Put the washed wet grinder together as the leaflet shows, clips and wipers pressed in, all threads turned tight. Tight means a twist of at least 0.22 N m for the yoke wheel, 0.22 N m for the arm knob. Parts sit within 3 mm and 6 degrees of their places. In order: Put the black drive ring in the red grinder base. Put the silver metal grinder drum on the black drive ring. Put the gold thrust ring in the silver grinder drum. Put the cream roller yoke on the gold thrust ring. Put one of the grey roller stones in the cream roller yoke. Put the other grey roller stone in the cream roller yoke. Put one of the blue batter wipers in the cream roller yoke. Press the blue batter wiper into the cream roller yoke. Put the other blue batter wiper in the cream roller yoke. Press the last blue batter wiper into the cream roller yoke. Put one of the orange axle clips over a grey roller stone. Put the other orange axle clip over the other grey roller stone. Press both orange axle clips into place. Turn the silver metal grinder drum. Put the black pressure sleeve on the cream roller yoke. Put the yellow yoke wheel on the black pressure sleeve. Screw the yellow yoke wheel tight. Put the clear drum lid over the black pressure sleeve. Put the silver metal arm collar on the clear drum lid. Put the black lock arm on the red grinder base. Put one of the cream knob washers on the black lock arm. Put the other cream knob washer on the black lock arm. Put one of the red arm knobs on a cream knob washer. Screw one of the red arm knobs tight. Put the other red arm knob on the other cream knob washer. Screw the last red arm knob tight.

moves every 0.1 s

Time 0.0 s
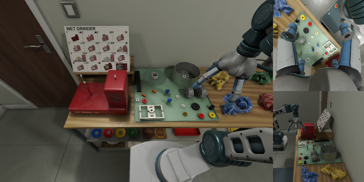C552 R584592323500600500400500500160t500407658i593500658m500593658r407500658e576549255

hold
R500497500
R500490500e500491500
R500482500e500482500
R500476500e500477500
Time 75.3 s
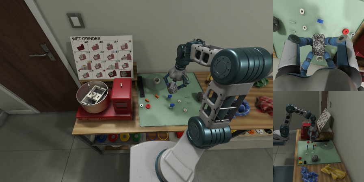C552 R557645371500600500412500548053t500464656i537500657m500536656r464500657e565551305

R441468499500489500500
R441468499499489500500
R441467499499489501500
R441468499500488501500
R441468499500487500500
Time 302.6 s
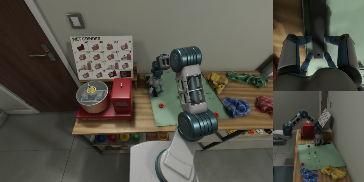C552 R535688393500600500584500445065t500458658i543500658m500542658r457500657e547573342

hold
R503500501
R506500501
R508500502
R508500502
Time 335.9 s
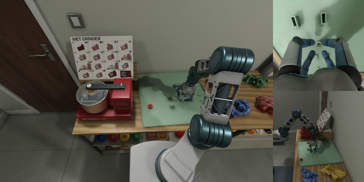C552 R587684371500600500572500569039t500471658i528500658m500529658r471500658e577563325

R500518501
R500514500
R500510500t500506500i495500500m500493500r506500500
R500506500t500511500m500489500
R500503500t500505500i495500500m500494500r506500500
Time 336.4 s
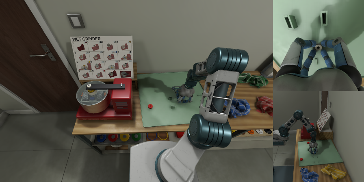C552 R587689371500600500572500569024t500479658i524500658m500522658r476500658e578566329

Rt500505500i495500500m500494500r506500500
R500504500500501500500i495500500r505500500
Rt500504498i494500497m500493497r506500497
Rt500512494i484500491m500482490r517500491
Rt500517491i476500486m500473484r525500485
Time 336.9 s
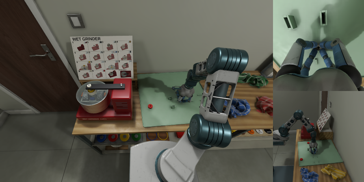C552 R587689371501600500573499569017t500482656i517500655m500518657r482500656e578566329

Rt500512493i484500491m500481489r518500490
Rt500508497i492500497m500487494r511500495
Rt500501500i500500501m500498499r501500499
Ri499500500m500496499r502500499
R500505499t500501500i498500499m500495498r504500498
Rt500502499i496500498m500494497r505500498
Ri495500497m500493496r506500497
Rt500503498i494500496m500492495r507500496
R499501499t500504498i493500496m500491495r508500495
R498493499t500505498i492500496m500489495r510500495e501498492
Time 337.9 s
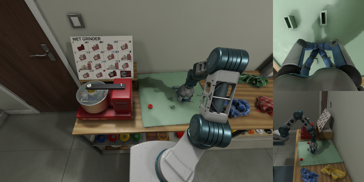C552 R587689371501600500573499569006t500487654i512500653m500512654r487500654e578566329

R494482499500498500500t500506497i491500495m500488494r511500494e497491487
R490472498500497500500i490500494m500487493r512500494
R479470498500495501500t500507496i488500493m500486491r513500492
R467470498500493501500t500508496m500485491r514500492
R457470497499490500500t500509495i486500492m500484490r515500491
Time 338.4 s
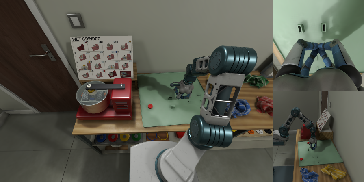C552 R579676370500600501568500574006t500487654i512500653m500512654r487500654e573559320

R448468496499488500500i485500491m500483489r516500490
R444467496499486500500t500510494i484500490m500482488r517500489
R443467495500486500500t500511493i483500489m500481487r518500488
R442467495500485500500i482500489m500480487r519500488
R442467495499485500500t500512493i481500488m500479486r520500487
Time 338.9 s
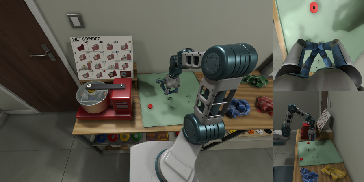C552 R550659368500600501548499588006t500487654i512500653m500512654r487500654e560551310

R443466496499484500500t500513492i480500487m500478485r521500486
R443466496499484500500t500514492i479500486m500477484r522500485
R442467496499484500500t500514491i478500485m500476483r523500484
R442467496499485501500
R442467496500485501500e483501503
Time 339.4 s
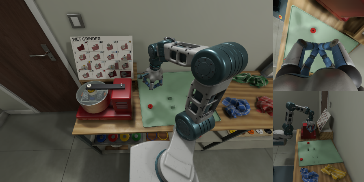C552 R520641366500600500521500598006t500487654i512500653m500512654r487500654e550549306

R443467496500485500500
R443469496500485500500
R441471496499485500500t500515491m500475482r524500483
R445475496499487500500
R452480497500489500500
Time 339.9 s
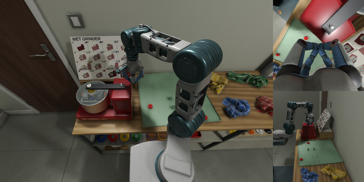C552 R491625364500600500495500600006t500487654i512500653m500512654r487500654e537550310

R463486498500491500500
R475491498500494500500
R486495499500497501500
R494497500
hold
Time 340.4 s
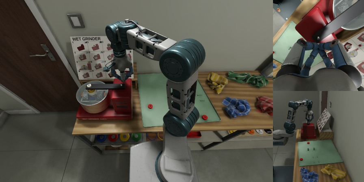C552 R479620363500600500486500599006t500487654i512500653m500512654r487500654e530551312

R500500500500500500500
R500500500
hold
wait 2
R497501495
R494503490
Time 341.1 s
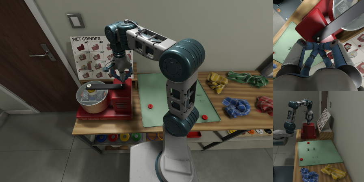C552 R478620362500600500486500599006t500487654i512500653m500512654r487500654e530551312

R492503488
R493504490
R496507494
R499509498
R500510500
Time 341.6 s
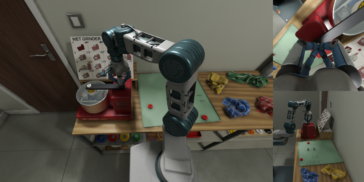C552 R475624358500600500486500599006t500487654i512500653m500512654r487500654e529551311

R500511500
R500510500
R501508500
R500505500
hold
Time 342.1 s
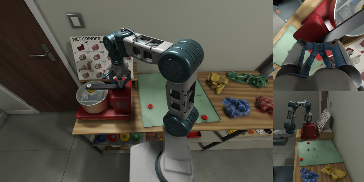C552 R475628358500600500486500599006t500487654i512500653m500512654r487500654e529551311

hold
Rm500476483r523500484
Rt500508495i486500491m500484489r515500490
Rt500495501i503500500m500502499r498500499
Rt500486503i515500504m500515503r486500503
Rt500484504i517500505m500518504r483500504
Rt500487503r484500504
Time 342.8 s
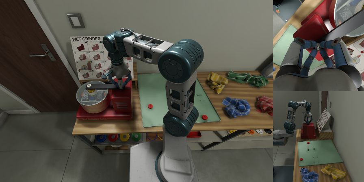C552 R475628358500600500486500599028t500475657i523500656m500523656r477500656e529551311

Rt500496501i506500501m500506501r493500502
Rr499500500
R501498500t500495500i507500500m500506500r495500500
R504492500t500494500m500507500r494500500
R508486500500501500500t500495500
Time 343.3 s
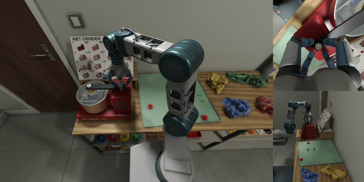C552 R476627358500600500486500599047t500467658i533500658m500533657r467500657e529551311

R513482500500503500500
R519484499500504500500
R527491499500506500500
R534500499500508500500
R539509499500509500500
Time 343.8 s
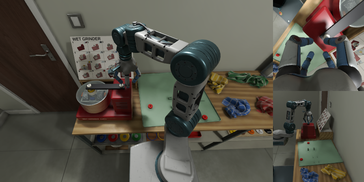C552 R487621358500600500495500600052t500465658i535500658m500535657r464500657e538549306

R541516498500509499500
R535518499500506499500
R526516499
R518515499499494500500
R514515499499485500500
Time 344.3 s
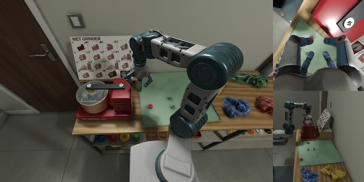C552 R503629357500600500500500600052t500465658i535500658m500535657r464500658e547548302

R513518500500474500500
R514521500500465500500
R515527499500456500500
R515531500500450500500
R514534500500446500500
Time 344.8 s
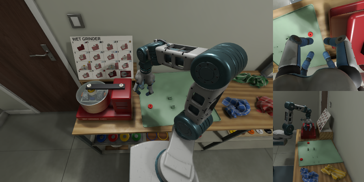C552 R511642357500600500438500578052t500465658i535500658m500536657r464500658e550549303

R514534499500445500500
R513535499500445500500
R513534499501445500500
R513535500501445500500e501508511
R513534500500446500500
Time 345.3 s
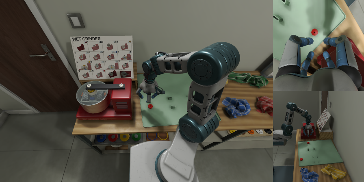C552 R518660357500600500400500490052t500465658i535500658m500536657r464500658e550552309

R513533499500448500500
R511530500500452501500
R509525499500461500500
R509521499501471500500
R506517500501482500500
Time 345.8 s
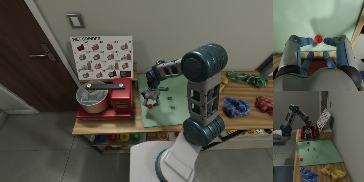C552 R523675356500600500436500424052t500465658i535500658m500536657r464500657e548556315

R505513500501491500500
R503508500500496500500
hold
R501501500
hold
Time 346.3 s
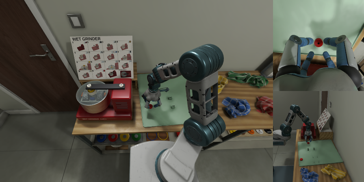C552 R524679356500600500443500418052t500465658i535500658m500536657r464500657e548558317

hold
hold
hold
R500507500
R500515500
R500518500
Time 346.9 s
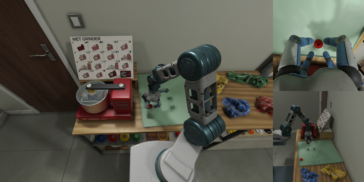C552 R525682356500600500443500418052t500465658i535500658m500536657r464500657e546559319

R500517500
R500514500
R500511500t500506500i494500500m500494500r506500500
R500506500t500512500i487500500m500488500r512500500
R500503500t500511500m500488500r512500500
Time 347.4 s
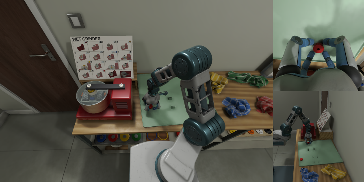C552 R525689356500600500443500418041t500471658i530500658m500530657r470500658e544562323

Rt500504498i494500498m500495498r506500498
Rt500511495i482500492m500483492r517500492
Rt500514493i479500489m500479489r520500489
Rt500517492i473500485m500473486r526500486
Rt500520489i468500481m500468482r531500482
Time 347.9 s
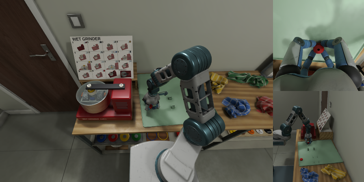C552 R525689356500600500443500418030t500476656i524500657m500525656r476500656e544563324

Rt500521489i468500480m500468481r532500481
hold
hold
hold
R499492500
R496482500500499500500
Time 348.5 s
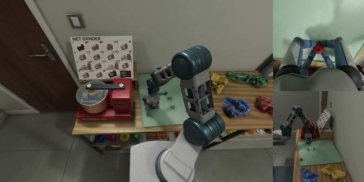C552 R524688356500600500443500418029t500477656i524500656m500525656r476500656e544562323

R492470499500495500500
R489460499500491500500
R486448500500488500500
R483441500500485500500
R481437499500483500500
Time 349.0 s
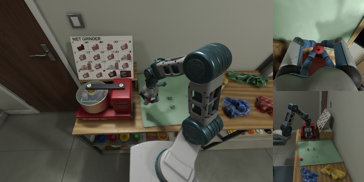C552 R518665356500600501457501410029t500477656i524500656m500525656r476500656e549553310

R480437499499483500500
R479439500499483499500
R476442500499482499500
R470449499499482500500
R464456499499482500500
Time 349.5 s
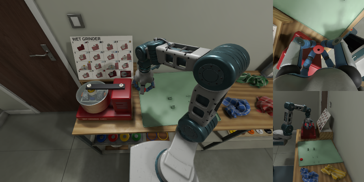C552 R506635356500600501487500401029t500477656i524500656m500525656r476500656e551549302

R458463499499483499500
R451468499500485499500
R447475498500486500500
R444482498500487500500
R440491499500487500500
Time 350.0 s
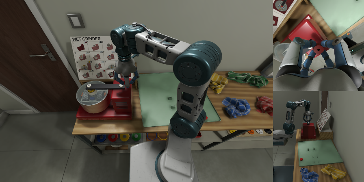C552 R482619355500600500514500401029t500477656i524500656m500525656r476500656e536551308

R435498499500487500500e452514519
R433502498500487500500
R434504497500488501500
R434504497500489501500
R437504498500490501500e445525513
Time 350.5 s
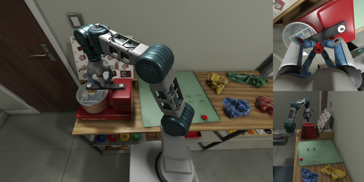C552 R448620354500600500535499406029t500477656i524500656m500525656r476500656e509559317

R445503498500491500500e450535514
R453503498501493501500e456532510
R466502499500495501500e468520503
R478502499500497501500e478511501
R489501500
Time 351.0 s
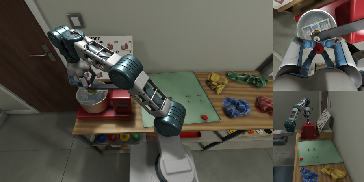C552 R426621354501600499546499411029t500477656i524500656m500525656r476500656e489571321

R496500501
Rt500520490m500467480
R499500499
hold
hold
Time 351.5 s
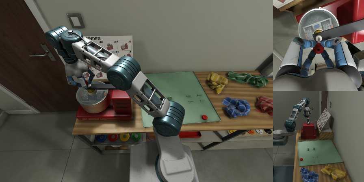C552 R425621354500600500546500411029t500477656i524500656m500524656r476500656e487572321

hold
R502501505
R504502510
R505502513
R504502511
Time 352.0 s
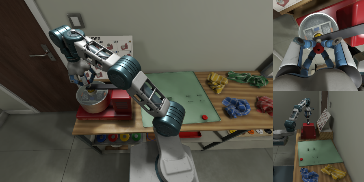C552 R426622358500600500546500411029t500477656i524500656m500524656r476500656e487572322

R503505506
R501508502
R500509500
R500508500
hold
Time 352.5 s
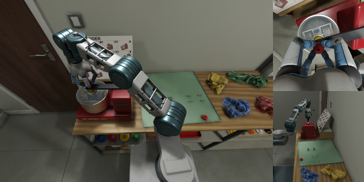C552 R427625359500600500546500411029t500477656i524500656m500524656r476500656e488573323

hold
hold
R500501500500523500500t500516493i472500485m500472484r527500485e501501500
R500501500500546500500t500514494i476500487m500475486r524500487e501501500
R500501500500557500500t500512495i478500489m500478488r521500489e501500500
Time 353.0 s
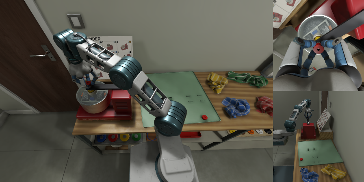C552 R427626359500600500506500400029t500476656i524500656m500524656r476500656e488574323

R500501500500558500500t500511496i480500491m501480490r519500491e501500499
R500501500500558500500t500510496i482500491m501481491r518500491e500500499
R500501500500558500500i483500492m501482492r517500492e500501500
R500501500500559500500t500509496m501483492e501500500
R500501500500559500500i484500492r516500493e499500501
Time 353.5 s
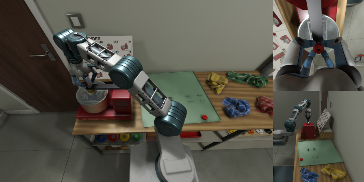C552 R427626359500600500416500445030t500476657i524500657m500525656r475500656e489573323

R500501500500558500500i484500493m501484493e499501501
R500501500500558500500t500509497r515500493
R500501500500558500500m501484493e499499500
R500501500500558500500t500508497i485500493e499502501
R500501500500558500500m501484493e499503501
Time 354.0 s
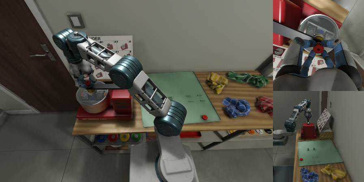C552 R427625358500600500411500545030t500476657i524500657m500525656r475500657e489573323

R500501500500558500500e498493496
R500501500500555500500
R500501500500552500500
R500501500500552500500
R500501500500555500500
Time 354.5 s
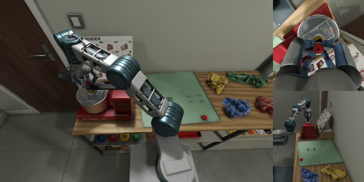C552 R427626359500600500489500599030t500476657i524500657m500525656r475500657e487571321

R500501500500557500500
R500501500501558499500
R500501500501558499500e492498494
R500501500500558500500
R501501500500557500500
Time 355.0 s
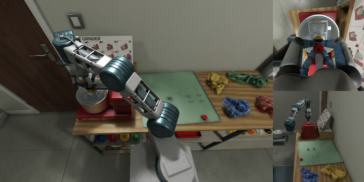C552 R426626358499600500581501559030t500476657i524500657m500525656r475500657e482570318

R500501500500557499500
R500501500501557499500
R500501500501557500500
R500501500500541500500
R500501500500519499500
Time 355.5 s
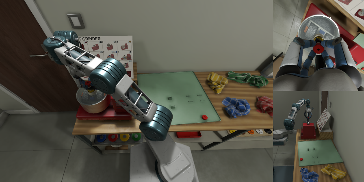C552 R427626359499600500597501475030t500476657i524500657m500525656r475500657e474570316

hold
hold
R500501500500500500500i486499494m501486493r513499494
R500501500500501500500t500503499i494500498m500494498r506500498
R500501500500502500500t500499500i501500500m500501500r499500500
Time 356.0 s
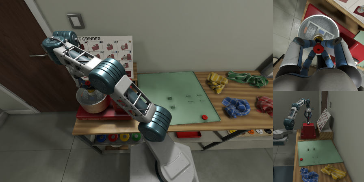C552 R427626359500600500596500472031t500475657i525500657m500525657r475500657e474569315

R500501500500498500500t500497500i503500500m500502500r497500500
R500501500500476500500t500496500i504500500m500504500r496500500
R500501500500453500500t500493500i506500500m500506500r494500500
R501500500499441500500m500507500
R501499500499439500500m500504500
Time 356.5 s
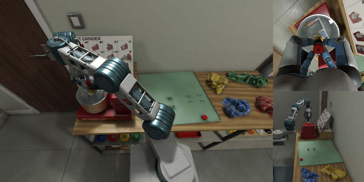C552 R427626358501600500593499536046t500467657i532500657m500533657r468500657e477570316

R500499500500439500500i502500500
R500499500500439501500
R500499501499440501500
R500499501499440501500m500500501r499500501
R499499501499440500500
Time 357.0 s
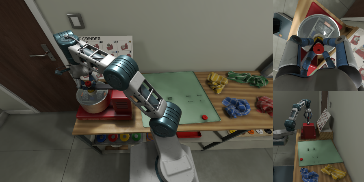C552 R427627358500600500510500600048t500467657i533500657m500534657r467500657e485569319

R500498500500440500500
R500498501500440500500
R500498501499440501500
R499499501499440500500e502501505
R500500501500440500500e500500501
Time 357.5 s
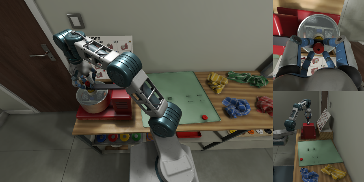C552 R427626359500600500416500555048t500467657i533500657m500533658r467500658e488568321

R500500499500439500500
R500499499500439500500e500499501
R501500501500440500500e499498500
R500500500500440500500e499499499
R500500500500439500500e499500500
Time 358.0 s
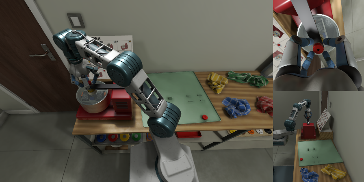C552 R427626359500600500414500450048t500467657i533500657m500533658r467500658e488566321

R501500500500439500500e499500500
R500500500500439500500e499500500
R499499499500440500500e499501500
R500499500500440500500e500501500
R500500500500439500500
